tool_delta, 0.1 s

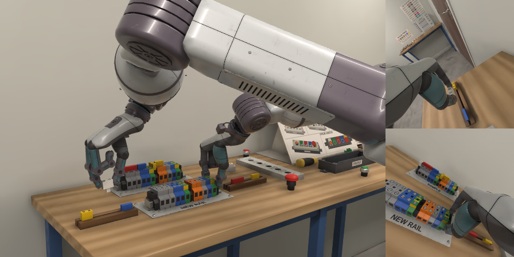R 67 404 1218, -4 100 2, -56 -4 83, 16, tips 19 33 153, 23 83 155, 9 55 79. L -205 345 1016, -2 100 0, 82 2 58, 12, tips 23 -33 153, 25 -76 155, 9 -56 79. Camera 451, 0 20 98, 100 -2 0

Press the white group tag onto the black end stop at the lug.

R500500474500500500501t500499500i500500500m500500500 L501516482501500522488t502482495i502517494m500500500
